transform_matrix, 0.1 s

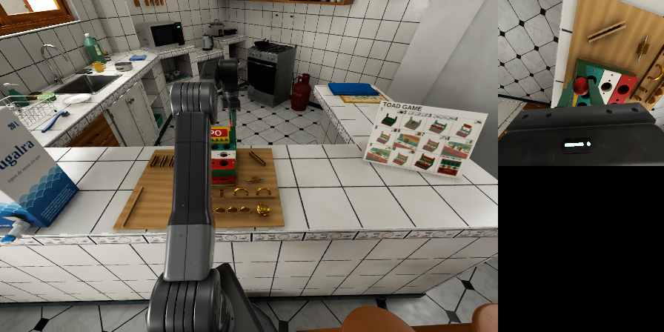R 644 -416 207, 0 1 -100, -98 20 0, 27. Base. Head -32 42. Camera -97 -46 675, 63 -39 -67, -53 -85 0
matrix: -0.201 -0.980 -0.002 0.644 -0.980 0.201 0.006 -0.416 -0.005 0.004 -1.000 0.207; gripper: 0.027
base: 0.000 0.000 0.000
head: -0.555 0.734

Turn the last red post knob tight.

matrix: -0.650 -0.760 0.006 0.645 -0.760 0.650 0.001 -0.416 -0.005 -0.004 -1.000 0.207; gripper: 0.000
